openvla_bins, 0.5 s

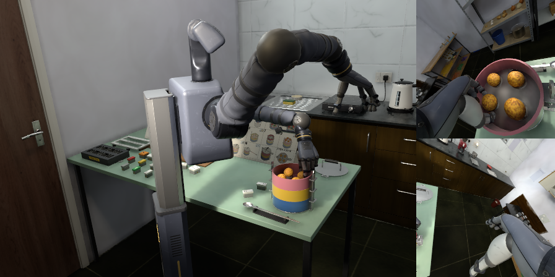R 453 -93 1071, 7 94 33, 96 -15 22, 96, tips 15 -12 123, 21 106 124, 4 106 125, -13 107 122, -28 104 102. L 392 147 1401, 6 94 33, 1 -33 94, 26, tips 15 -18 125, 15 -75 126, 7 -43 69, -9 -41 61, -21 -40 55. Base. Camera 764, -7 -94 -33

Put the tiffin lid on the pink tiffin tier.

128 128 128 128 128 128 255 128 128 128 128 128 128 128 128 128 128 128 128 128 128 128 127 113 123 128 128 128 75 128 127 128 128 128 128 128 128 132 127 128 131 128 129 130 128 128 128
